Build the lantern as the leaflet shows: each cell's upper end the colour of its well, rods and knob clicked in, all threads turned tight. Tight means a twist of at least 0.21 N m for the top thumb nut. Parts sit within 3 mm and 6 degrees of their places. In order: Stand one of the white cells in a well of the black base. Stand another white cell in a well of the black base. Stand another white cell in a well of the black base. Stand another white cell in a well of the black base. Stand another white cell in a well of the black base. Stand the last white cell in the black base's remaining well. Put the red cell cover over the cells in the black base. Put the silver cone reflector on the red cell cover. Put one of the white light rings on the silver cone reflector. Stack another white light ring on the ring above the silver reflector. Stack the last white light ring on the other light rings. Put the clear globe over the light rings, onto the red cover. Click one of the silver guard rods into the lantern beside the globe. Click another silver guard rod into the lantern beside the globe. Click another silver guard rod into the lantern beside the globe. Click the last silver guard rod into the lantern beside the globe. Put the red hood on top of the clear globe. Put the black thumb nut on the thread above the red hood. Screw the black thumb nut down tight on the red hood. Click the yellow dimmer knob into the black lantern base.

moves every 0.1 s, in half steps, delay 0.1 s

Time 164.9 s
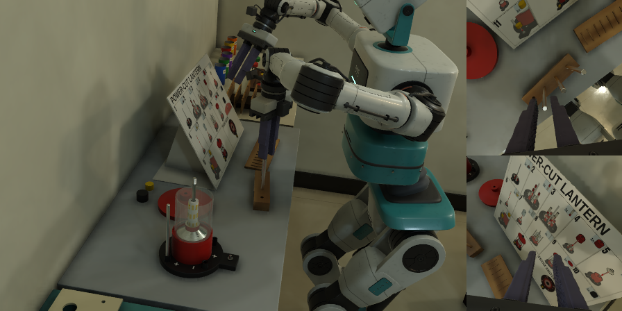C528 R511644646457585468441500581030e590602722 L537667571500600500563500578022e550588497

hold
L500496500
L500476500
L498454499
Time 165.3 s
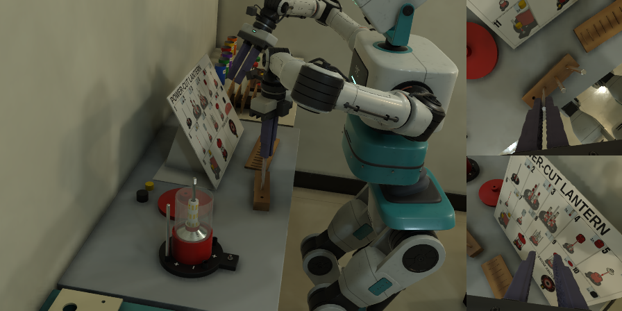C528 R511644646457585468441500581030e590602722 L537667571500600500562500578006e551588497

L496446495
L488452489
L472472468
L455490450
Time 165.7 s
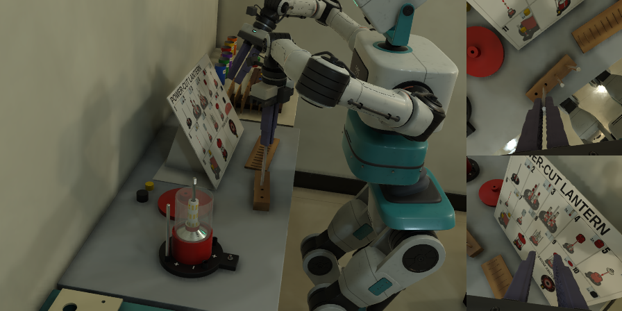C528 R511644646457585468441500581030e590602722 L536656569500600500562500578006e553584496

L444502439500502500500e515512465
L439506437e515512469
L440506435
L440504435
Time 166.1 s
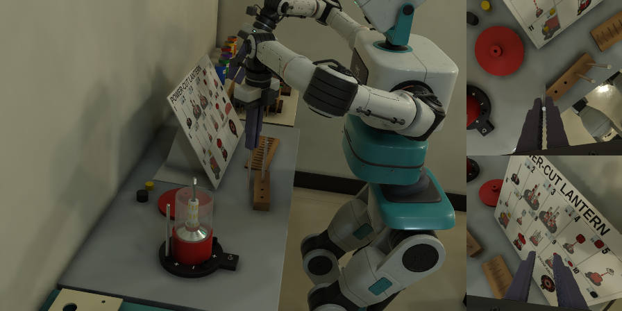C528 R511644646457585468441500581030e590601722 L524656557500600501563499578006e556587489

L438504434
L438506434500502500500
L438504434
L439504432
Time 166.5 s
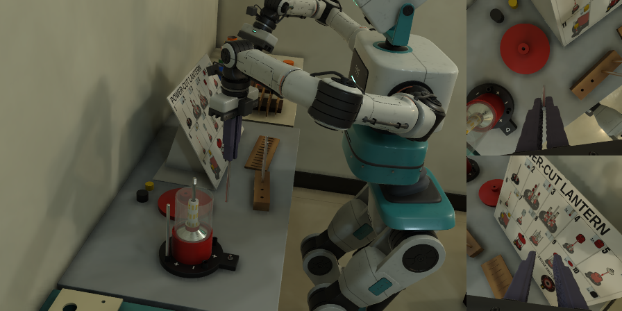C528 R511644646457585468441500581030e590602722 L510657543501600501564499577006e558591484

L438504434
L438504434499502502500
L438504434
L439504437
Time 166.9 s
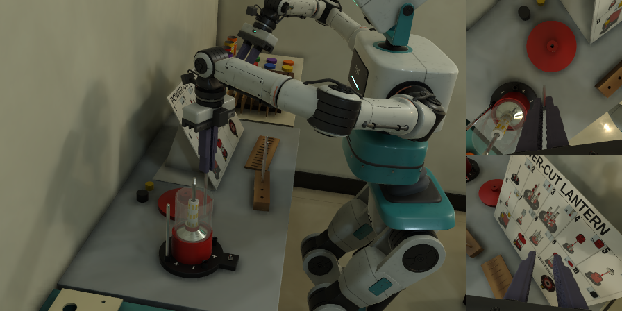C528 R511644646457585468441500581030e590601722 L497657528501600501564498576006e557594484

L448504446
L458504456497502501500
L475500475
L493500492499500502500
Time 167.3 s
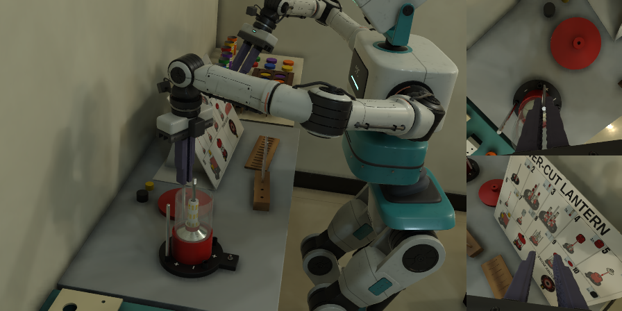C528 R511644646457585468441500581030e590601722 L485658515501600501565499576006e554596487

hold
hold
L498506503e501492503
L497512505e498498503
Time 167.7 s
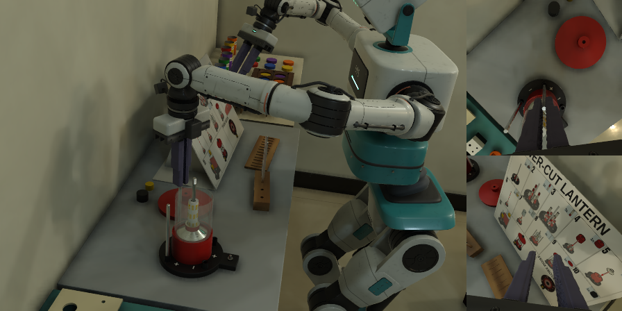C528 R511644646457585468441500581030e590601722 L484658514500600500565500576006e554596487

L496514503
L500516500
L500518500
L500526500
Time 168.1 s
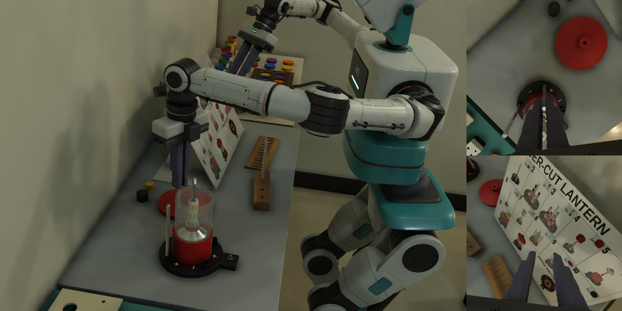C528 R511644646457585468441500581030e590601722 L484661515500600500565500576006e554596488

L500534500
L502540497
L503542495
L503538495
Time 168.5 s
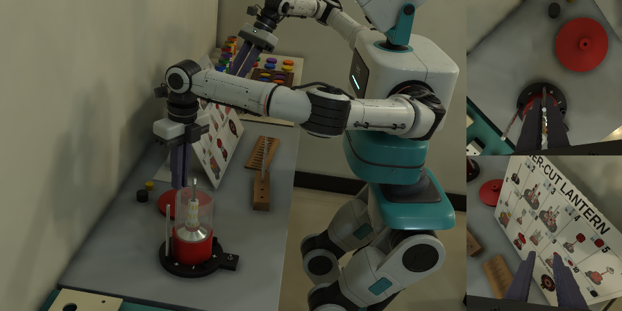C528 R512644646457584468441500581030e590601722 L483662515499600501565500576008e554597487

L502534497
L503530495
L503524495
L503516495
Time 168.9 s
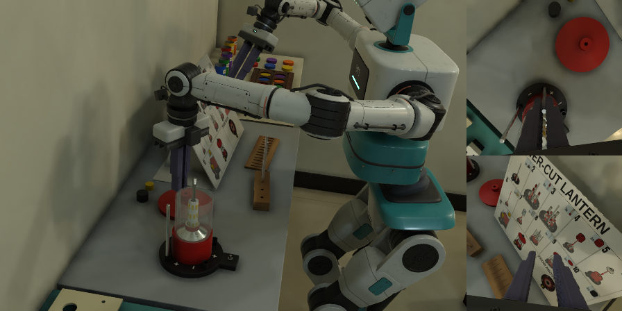C528 R512644647457584468441500581030e590601722 L483663515499600501565500576006e554598487

L503512495
L503508495
hold
hold
L503494499
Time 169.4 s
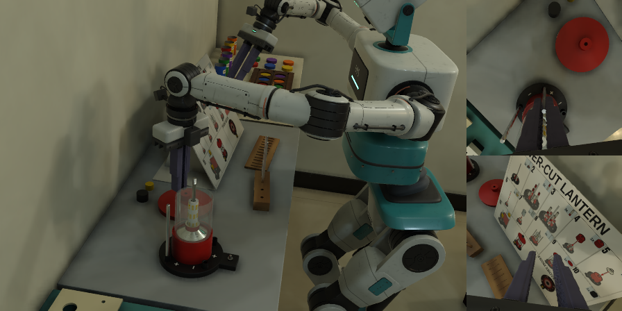C528 R511644646457585468441500581030e590601722 L483663515499600501565500576006e554598487

L502482501
L498480503
hold
hold
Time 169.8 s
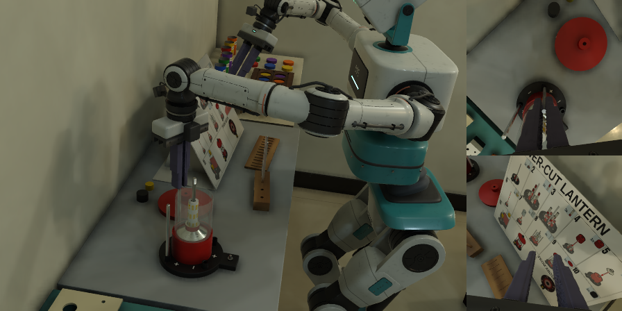C528 R511644646457585468441500581030e590601722 L483660515500600500565500576006e553596488

hold
hold
L503508495501500503500
L503514490504500505500
L503518495
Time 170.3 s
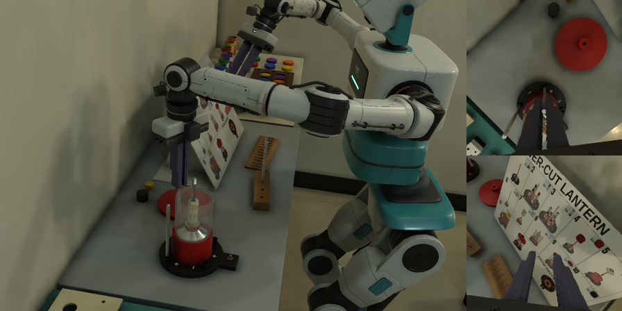C528 R511644646457585468441500581030e590601722 L484661515499600500565500576006e554596487

L501518498
L499522502
L500524500
L500522500
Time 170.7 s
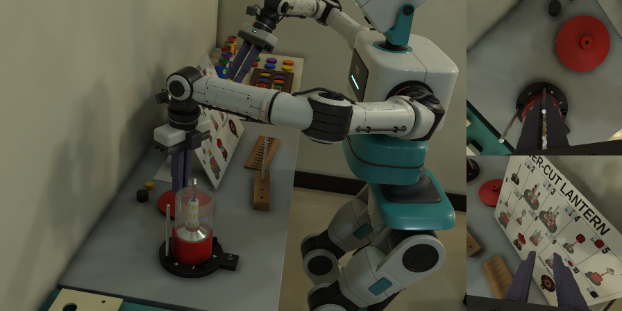C528 R511644646457585468441500581030e590601722 L484665514498600502565499576006e555599485

L500518500
L501518498
L499522497
hold
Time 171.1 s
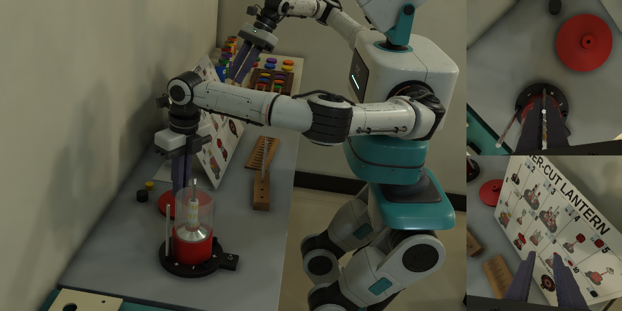C528 R512643646457585468441500581030e590601722 L484667514498600502565500576006e555599485

hold
L501516498
L501510498
L499504497
L501500498
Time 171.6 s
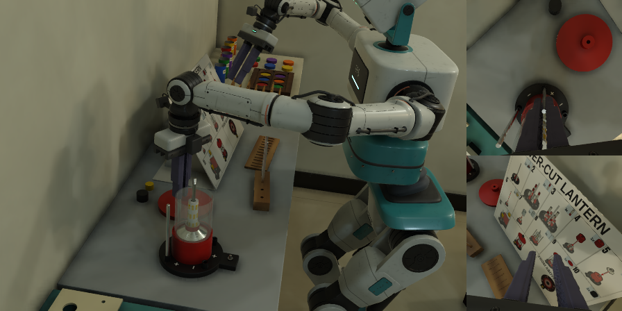C528 R511644646457585468441500581030e590601722 L484667514498600502565500576006e555600485

hold
hold
L499500497500500500510
L499500497500500500506
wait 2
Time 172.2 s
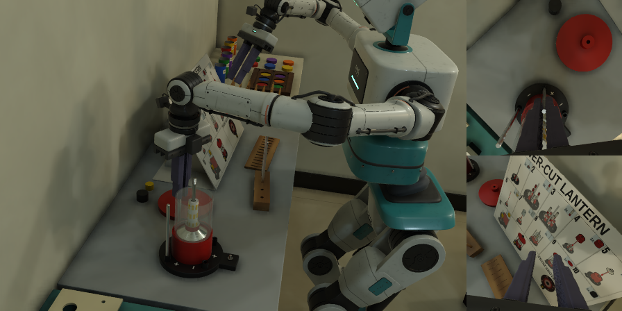C528 R511644646457585468441500581030e590601722 L484667514498600502565500576006e555599484

L500500500
hold
L499496502
L500476500
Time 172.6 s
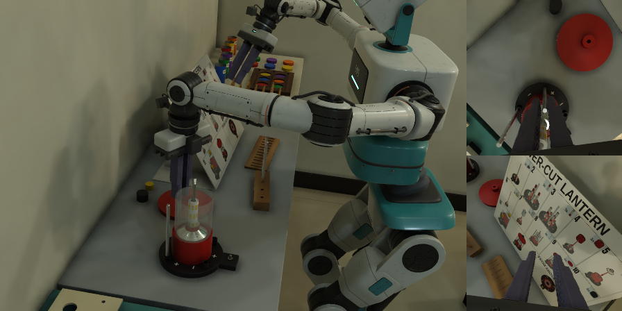C528 R511644646457585468441500581030e590601722 L484667514498600502565500576012e555599484

L502456501
L503446504
L507450508500498500509
L518470521498492499500
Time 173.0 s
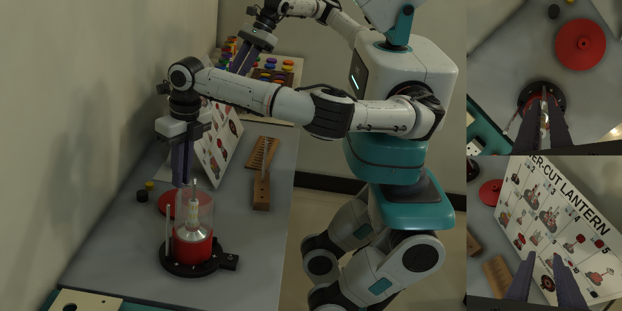C528 R511644646457585468441500581030e590601722 L484657515497600502565500576012e555596485

L531494535497486498500e505484498
L543512554497480496500e506488497
L555518570498476495500
L565522577498474495500
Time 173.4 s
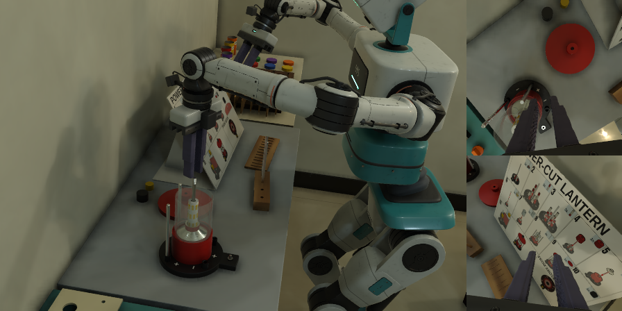C528 R511644646457585468441500581030e590601722 L492657524499600500555500583021e557593485

L566520578497474496500
L566516580499472497500
L566512583500470496500
L566506583502470497500e489484524
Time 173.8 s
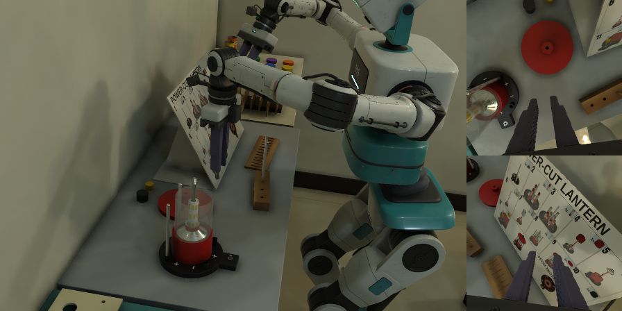C528 R511644646457585468441500581030e590601722 L507661542502600498537501593021e556592486

L565498582501470498500e490478526
L563490581500470500500e489476533
L562484582502472501500e488474539
L562478582502472501500e490468543
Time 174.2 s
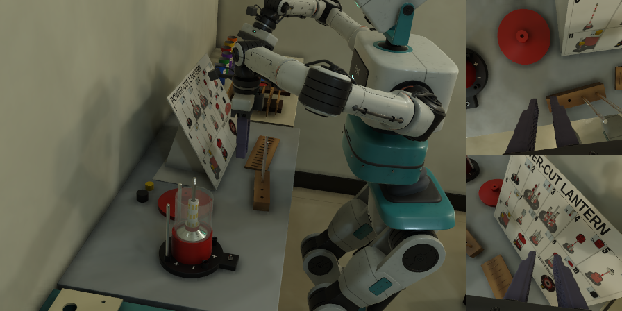C528 R511644646457585468441500581030e590601722 L521660560502600499515501599021e554587492

L560474581502470501500
L554478571502474501500
L543486558501478503500
L529506539502484501500
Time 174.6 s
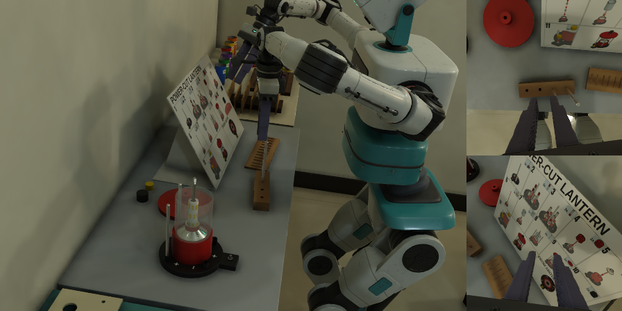C528 R511644646457585468441500581030e590601722 L534655576500600500495500600021e552580502

L517522523502492501500
L506520510
L501510503
L500504500
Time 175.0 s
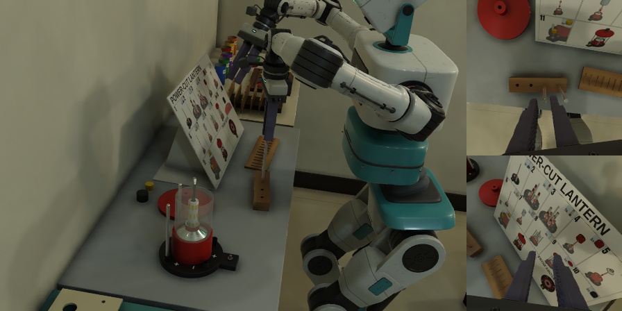C528 R511644646457585468441500581030e590601722 L537658581499600500489500599021e550579507

L500502500
hold
hold
L500520500499498497500
L500540500
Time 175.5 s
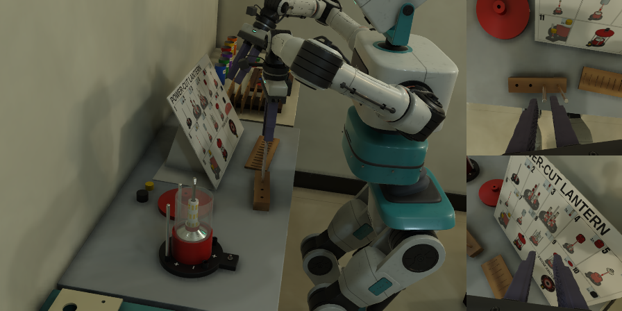C528 R511644646457585468441500581030e590601722 L537658581500600500489500599021e550580507

L500542500
L500532500500500500478
L500518500
hold
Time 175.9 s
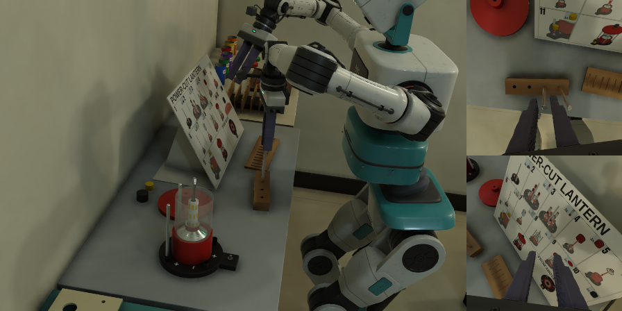C528 R511644646457585468441500581030e590601722 L537667581501600500488500599021e548583508

hold
hold
hold
L500496500
L500476500
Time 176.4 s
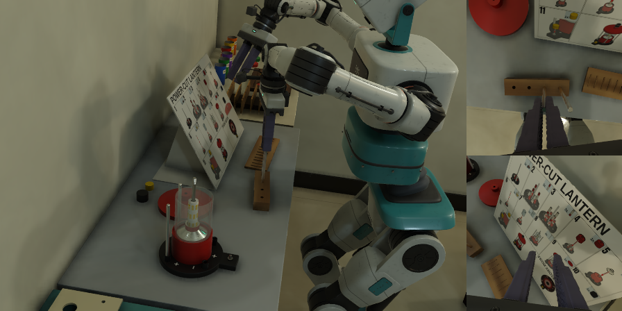C528 R511644646457585468441500581030e590601722 L537667581501600500488500599006e548584508

L500454500
L499444493500498500500
L498448483500492500500
L495460460500478500500
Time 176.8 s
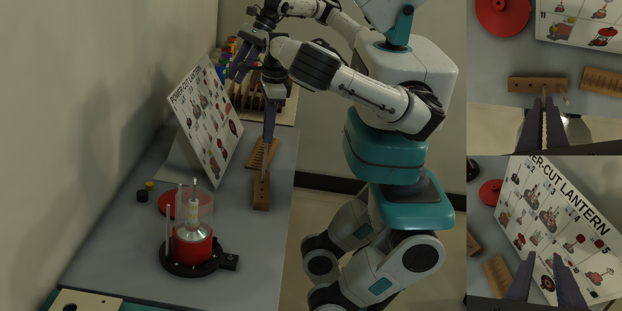C528 R511644646457585468441500581030e590601722 L537659580501600500488500599006e550580507

L492476436500464500500
L490482415500454500500
L487482399498446499500e551496421
L486484394498444499500e557500422
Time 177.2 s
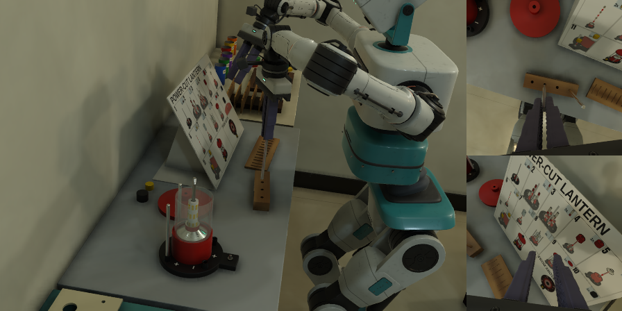C528 R511644646457585468441500581030e590601722 L535652567500600501463499593006e557578495

L485484395498444499500e557506426
L482488396498444499500e554514436
L476492400498446499500e549518445
L471498404497448501500e544518454
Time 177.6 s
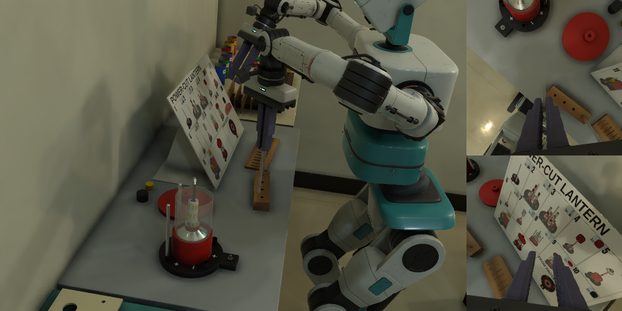C528 R511644646457585468441500581030e590601722 L532649544501600501428500569006e569580478

L467502406497448501500
L463506411498450499500
L458510415498452499500
L457514421499454502500
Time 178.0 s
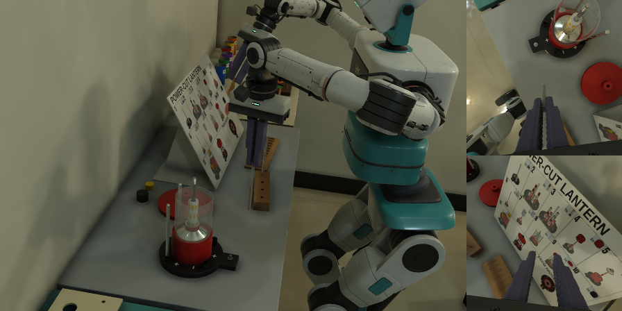C528 R511644646457585468441500581030e590601722 L524649523501600501406500535006e577585469

L455516425499456502500
L451520427497458501500
L451522432497460501500
L450522433499462502500e491504504
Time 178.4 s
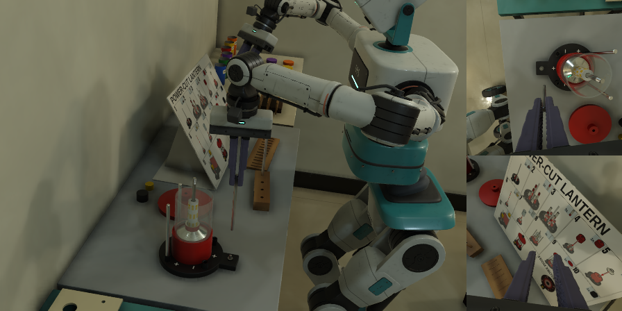C528 R511644646457585468441500581030e590601722 L514653506501600501400501501006e578589467

L452520434499462502500
L459518443499466502500
L468514455499474502500
L481508473499486502500
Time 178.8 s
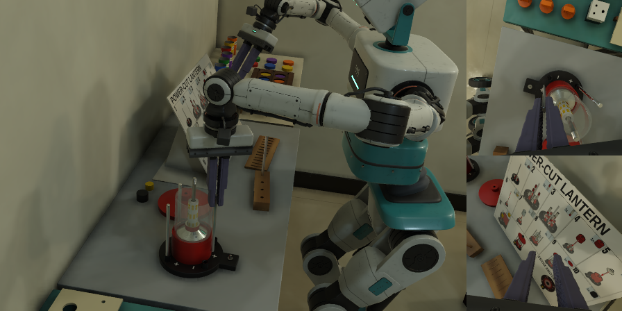C528 R511644646457585468441500581030e590601722 L504657492500600501404501473006e575590468

hold
hold
L501498503500500500500
L500500500
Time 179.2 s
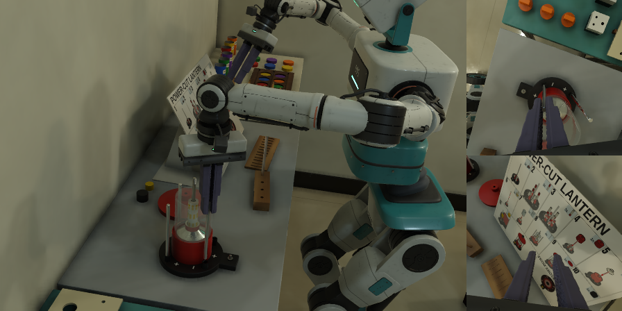C528 R511644646457585468441500581030e590601722 L502659489499600501406500467006e575591469

L500504500
L500512500
L501516498
L501516498
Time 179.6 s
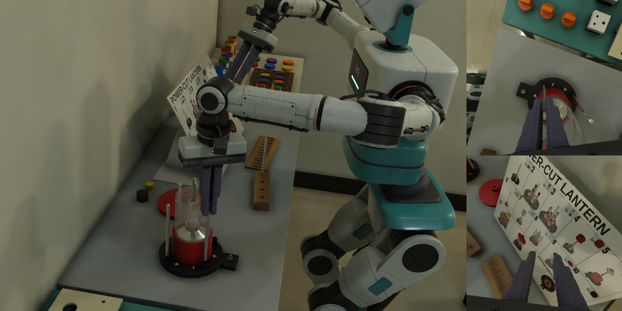C528 R511644646457585468441500581030e590601722 L502660489500600501406500467006e574591469

L500518500
L500520500
L500518500
L500516500
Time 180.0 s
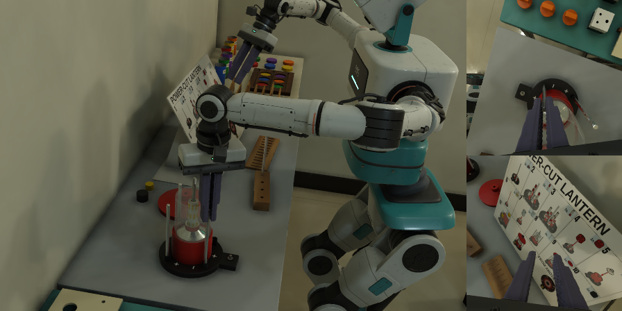C528 R511644646457585468441500581030e590601722 L502664489500600501406500467006e574593468

L500514500
L500516500
L500516500
hold
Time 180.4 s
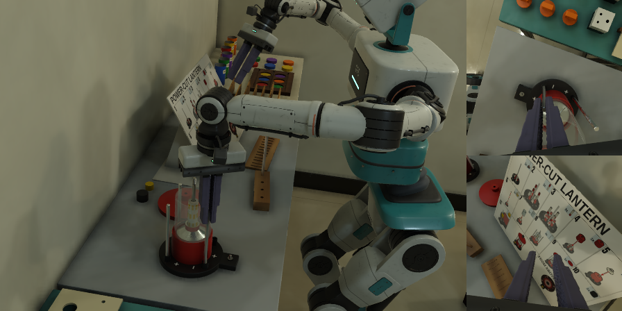C528 R512644646457585468441500581030e590601722 L502665488499600500406500467006e574593468

L502508501
L502502501
L502498501
L502494501
hold
L499494502
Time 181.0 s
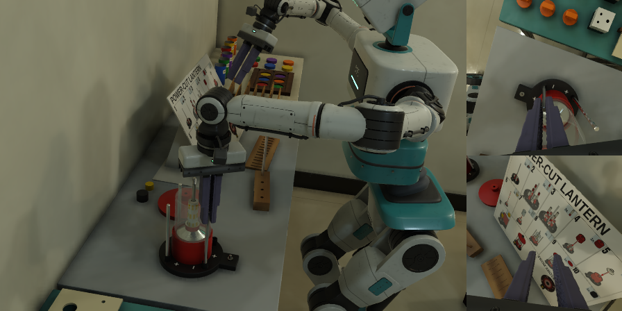C528 R511644646457585468441500581030e590601722 L502665488500600501406500467006e574593468

hold
hold
hold
hold
L500500500
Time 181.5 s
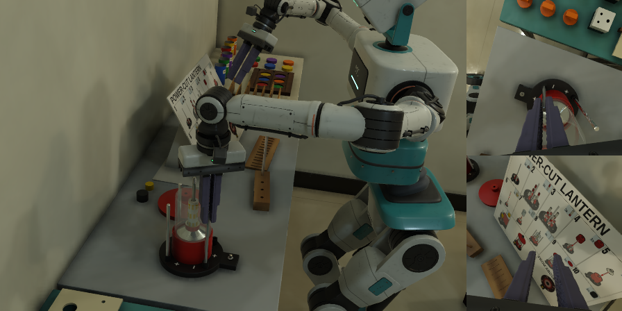C528 R511644646457585468441500581030e590601722 L502665488500600501406500467006e574593468

hold
hold
hold
L500500500
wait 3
L500500500500500500510
